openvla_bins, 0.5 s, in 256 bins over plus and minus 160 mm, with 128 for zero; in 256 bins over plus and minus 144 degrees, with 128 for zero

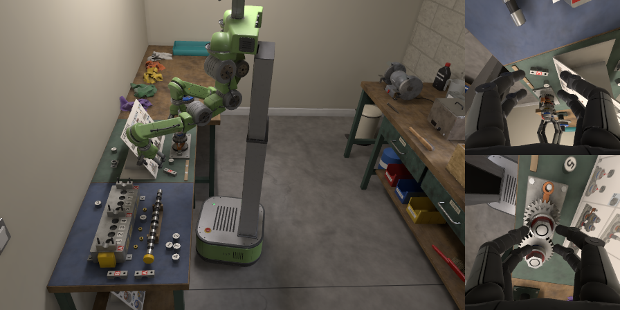R -310 -166 2025, -4 81 58, -96 13 -25, 42, tips 18 -29 146, 18 29 147, -18 26 146, -18 -26 146. L -386 34 1723, 9 50 86, -95 -23 23, 55, tips 19 36 146, 18 -36 146, -18 -35 146, -18 35 147. Base. Camera 2023, 5 -81 -58

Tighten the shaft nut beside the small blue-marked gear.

128 118 120 128 128 128 82 128 128 128 128 128 128 128 129 129 128 128 128 128 128 128 128 128 128 112 128 128 128 128 128 128 128 128 128 128 128 128 128 128 128
